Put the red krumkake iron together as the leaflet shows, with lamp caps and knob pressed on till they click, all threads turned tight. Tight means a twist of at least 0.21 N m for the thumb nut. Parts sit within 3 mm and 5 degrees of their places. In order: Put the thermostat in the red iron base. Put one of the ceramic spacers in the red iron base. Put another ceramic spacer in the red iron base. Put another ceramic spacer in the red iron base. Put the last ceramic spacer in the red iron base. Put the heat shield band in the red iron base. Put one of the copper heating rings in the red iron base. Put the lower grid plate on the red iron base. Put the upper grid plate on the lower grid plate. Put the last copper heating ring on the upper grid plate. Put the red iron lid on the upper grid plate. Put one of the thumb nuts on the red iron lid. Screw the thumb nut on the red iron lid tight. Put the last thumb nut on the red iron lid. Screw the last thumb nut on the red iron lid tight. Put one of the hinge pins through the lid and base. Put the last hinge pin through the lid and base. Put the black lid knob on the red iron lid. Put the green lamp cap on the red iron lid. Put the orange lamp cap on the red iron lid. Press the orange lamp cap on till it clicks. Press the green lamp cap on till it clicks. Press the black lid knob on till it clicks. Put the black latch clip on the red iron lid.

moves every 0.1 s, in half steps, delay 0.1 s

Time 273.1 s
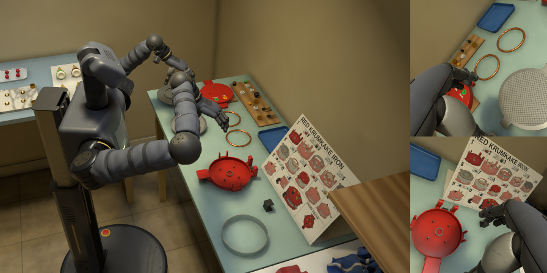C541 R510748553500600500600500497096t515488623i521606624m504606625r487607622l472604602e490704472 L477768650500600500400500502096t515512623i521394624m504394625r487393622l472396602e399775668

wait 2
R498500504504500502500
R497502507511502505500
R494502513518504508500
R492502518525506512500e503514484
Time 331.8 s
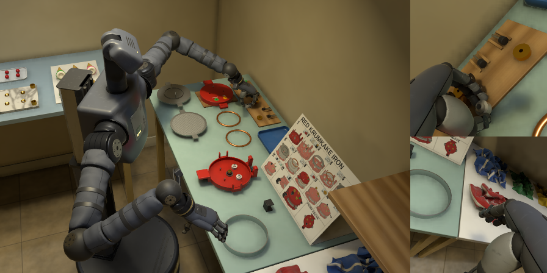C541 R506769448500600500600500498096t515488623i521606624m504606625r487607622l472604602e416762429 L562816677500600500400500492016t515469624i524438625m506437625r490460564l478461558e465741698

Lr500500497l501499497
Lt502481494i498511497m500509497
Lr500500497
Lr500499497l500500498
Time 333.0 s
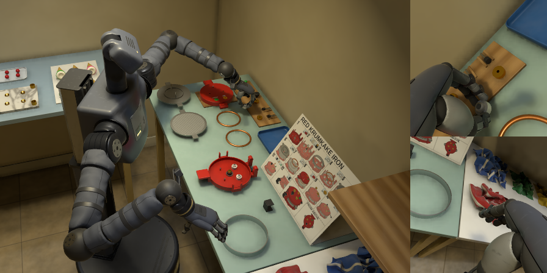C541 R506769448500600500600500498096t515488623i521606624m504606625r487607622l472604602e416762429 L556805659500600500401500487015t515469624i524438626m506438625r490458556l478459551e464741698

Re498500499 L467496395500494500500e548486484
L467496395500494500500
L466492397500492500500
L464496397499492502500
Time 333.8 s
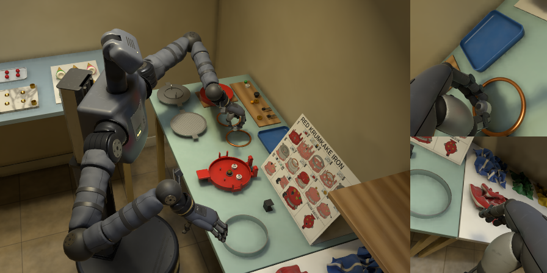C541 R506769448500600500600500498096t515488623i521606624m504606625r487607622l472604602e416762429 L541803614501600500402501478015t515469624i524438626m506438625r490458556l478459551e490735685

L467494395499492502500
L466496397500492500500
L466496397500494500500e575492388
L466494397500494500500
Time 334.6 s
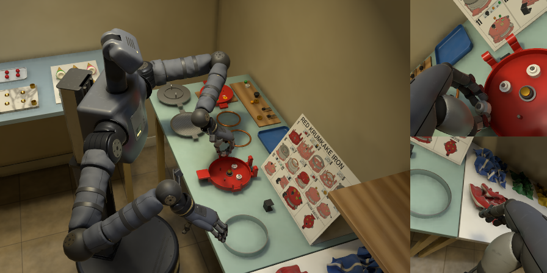C541 R506769447500600500600500498096t515488623i521606624m504606625r487607622l472604602e416762429 L526802568500600501405500467015t515469624i524438626m506438625r490458556l478459551e522735635

L486544459498498499500e509530444
L495542486e504524478
L500528500
L499512502
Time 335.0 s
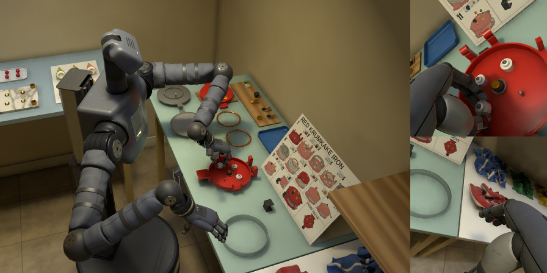C541 R506769447500600500600500498096t515488623i521606624m504606625r487607622l472604602e416762428 L524809562500600500406500466015t515469624i524438626m506438625r490458556l478459551e524739627

hold
hold
hold
L502502501
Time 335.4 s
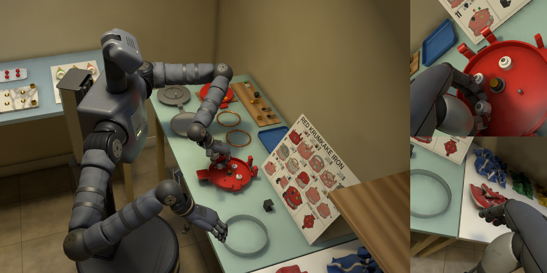C541 R506769447500600500600500498096t515488623i521606624m504606625r487607622l472604602e416762429 L524810562500600500406500467015t515469624i524438626m506438625r490458556l478459551e524740627

L504506501
L504510501
L504510501
L502510501
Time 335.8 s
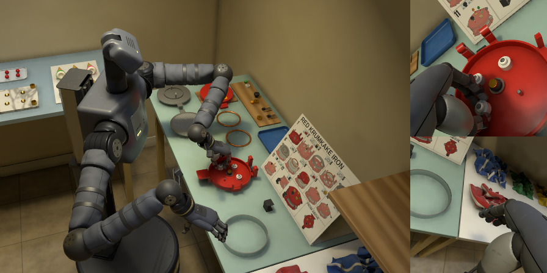C541 R506769448500600500600500498096t515488623i521606624m504606625r487607622l472604602e416762429 L525812562500600500406500467015t515469624i524438626m506438625r490458556l478459551e524741628

L500508500
L498508499
L498510499
L500508500
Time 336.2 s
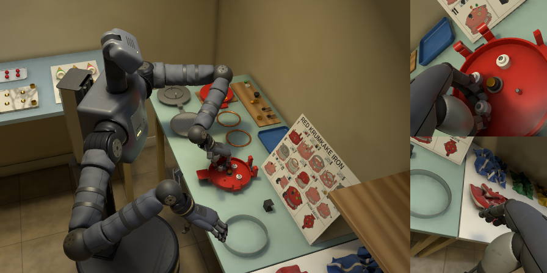C541 R506769448500600500600500498096t515488623i521606624m504606625r487607622l472604602e416762429 L525814562500600500406500467015t515469624i524438626m506438625r490458556l478459551e524742627

L500504500
hold
hold
Lt501484495i499510496m500508496r500499499l500499500
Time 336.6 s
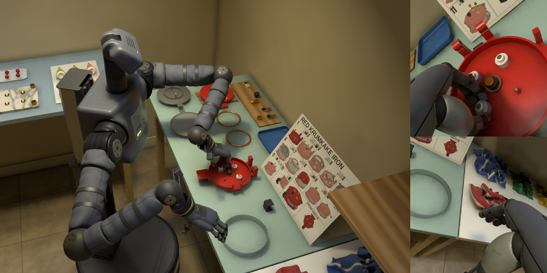C541 R506769448500600500600500498096t515488623i521606624m504606625r487607622l472604602e416762429 L525815562500600500406500467015t515469624i524439626m506438625r490458556l478459551e524743627

Lt500493499i499504499m500503499
Lt500501500i500499500m500499500r500501500l500501500
Lt501501499i500497500m500498500r500501500l500501500
Lt501502499i500496500m500497500
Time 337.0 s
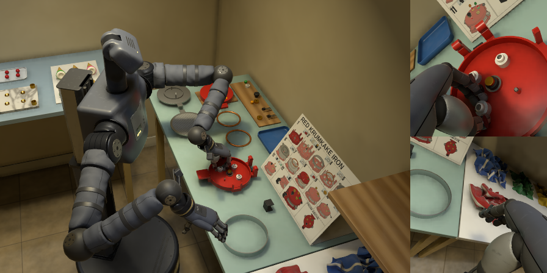C541 R506769448500600500600500498096t515488623i521606624m504606625r487607622l472604602e416762429 L525815562500600500406500467018t514471624i524438626m506437625r490458556l478459551e524743627

Lt501503500i500496500m500496500
Lt500503500
Li500497500r500500503l501501502
L500498500t500501500r500501503l501501505
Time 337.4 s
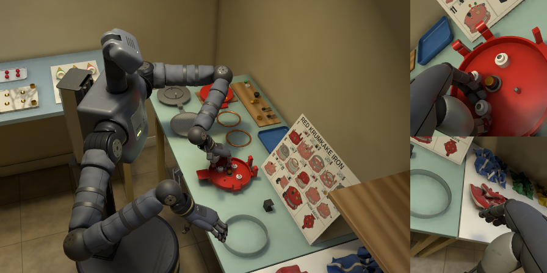C541 R506769448500600500600500498096t515488623i521606624m504606625r487607622l472604602e416762429 L525815562500600500406500467025t515473624i524433625m506433625r490458556l478459551e524743627

L500482500r500501507l501501505
L499462502t500503501i500497500m500497500
L503440511t500504501i500497500m501496500
L507428529502498501500r500500502l500500502e493454533
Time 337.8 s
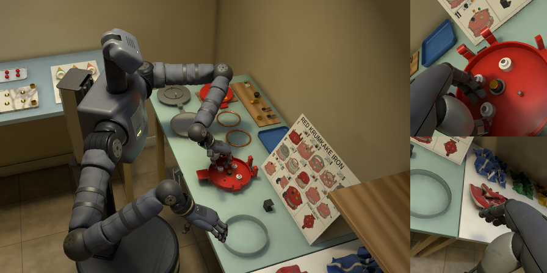C541 R506769447500600500600500498096t515488623i521606624m504606625r487607622l472604602e416762429 L525807563500600500406500467031t515476624i524430625m506430625r490460563l478460557e523739629

L515446558502496501500r500500502e486458565
L522476585500496500500r500500502e476478593
L524496600500496500500r500500502l501500501e468492609
L525502604500496500500l501500501e458496609
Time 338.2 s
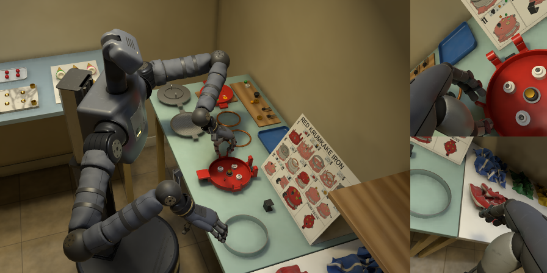C541 R506769447500600500600500498096t515488623i521606624m504606625r487607622l472604602e416762429 L529800576500600500407500464034t515478625i524429625m507428625r490460565l478461558e521733641

L525504604500494500500e448498604
L526504603500494500500e440502604
L526502601500494500500e434506598
L524502602e425506591
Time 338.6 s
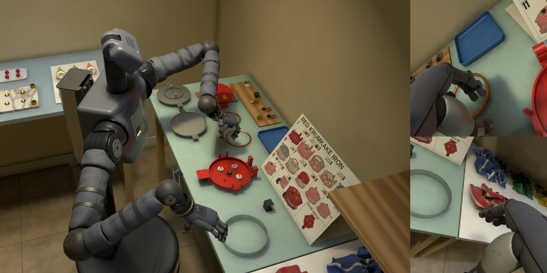C541 R506769447500600500600500498096t515488623i521606624m504606625r487607622l472604602e416762429 L534801599500600500408500461034t515478625i524429625m507428625r490460566l479461559e510733665

L526504603500496500500e421510582
L526502603502494501500e422510572
L526502603502494499500e419508567
L524504602501494498500
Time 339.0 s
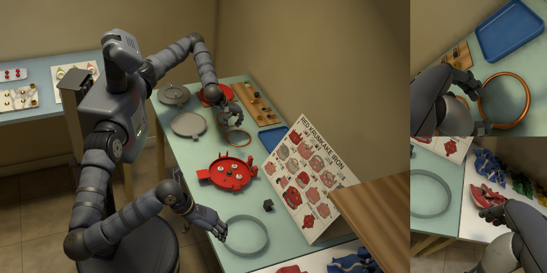C541 R506769448500600500600500498096t515488623i521606624m504606625r487607622l472604602e416762428 L540801621499600500410500457034t515478625i524429625m507428625r490460566l479461559e493734683

L526502603
L526502603500496500500
L526502601500494500500
L526502601500494500500
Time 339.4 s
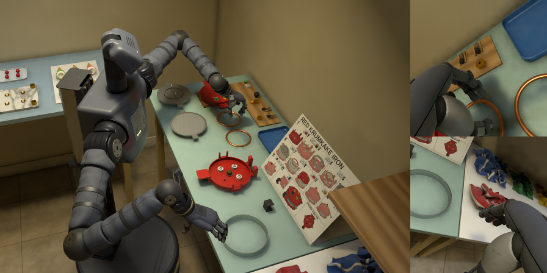C541 R506769448500600500600500498096t515488623i521606624m504606625r487607622l472604602e416762429 L545802643500600500411500454034t515478625i524429625m507428625r490460566l479461559e476738694

L526502603501494498500
L526502603
L524504602502496501500
L524504602502494501500
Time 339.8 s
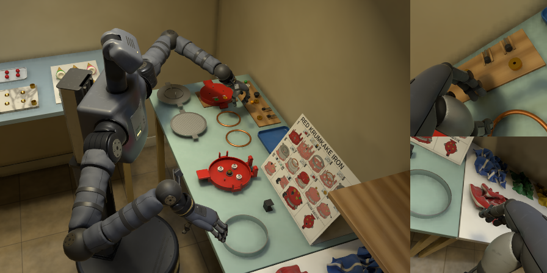C541 R506769448500600500600500498096t515488623i521606624m504606625r487607622l472604602e416762429 L551802665500600500413500451034t515478625i524429625m507428625r490460566l479461559e464740698

L526502601501494498500
L526502601501494498500
L526502603500494500500
L526502603500496500500
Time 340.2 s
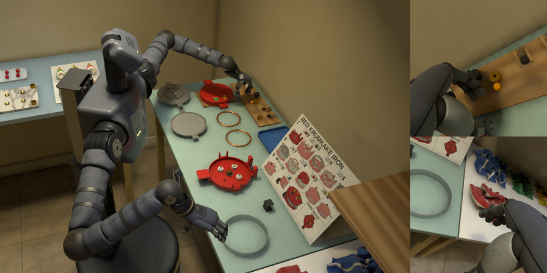C541 R506769448500600500600500498096t515488623i521606624m504606625r487607622l472604602e416762429 L557803690500600500415500447034t515478625i524429625m507428625r490460566l479461559e460741699

L526502601501496498500
L526504601502494499500
L523502596
L522500587500496500500
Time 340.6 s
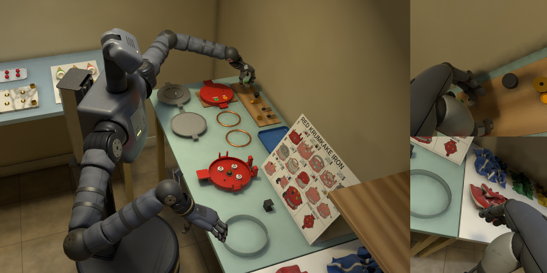C541 R506769448500600500600500498096t515488623i521606624m504606625r487607622l472604602e416762429 L562804709500600500417500445034t515478625i524429625m507428625r490460566l479461559e462741699

L516502569500496500500
L512502547
L508500525
hold
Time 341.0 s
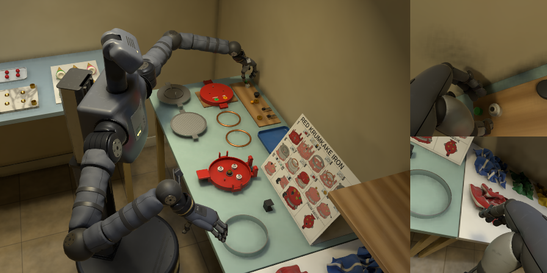C541 R506769448500600500600500498096t515488623i521606624m504606625r487607622l472604602e416762429 L566804722500600500418500443034t515478625i524429625m507428625r490460566l479461559e467741697

hold
L498500499
hold
hold
L500516500
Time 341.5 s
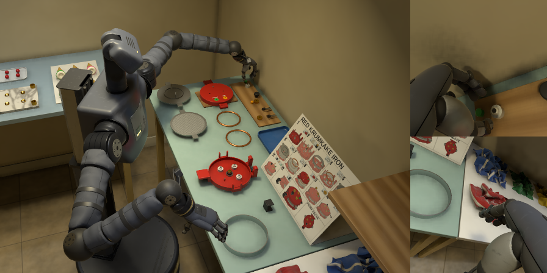C541 R506769448500600500600500498096t515488623i521606624m504606625r487607622l472604602e416762429 L566804722500600500418500443034t515478625i524429625m507428625r490460566l479461559e467741697

L502532501
L502542501
L502542501
L501536498
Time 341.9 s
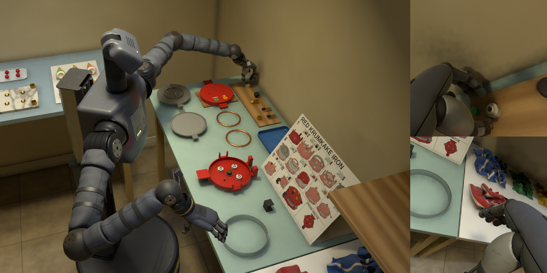C541 R506769448500600500600500498096t515488623i521606624m504606625r487607622l472604602e416762429 L566811722500600500418500443034t515478625i524429625m507428625r490460566l479461559e469742697

L501528498
L500516500
hold
hold
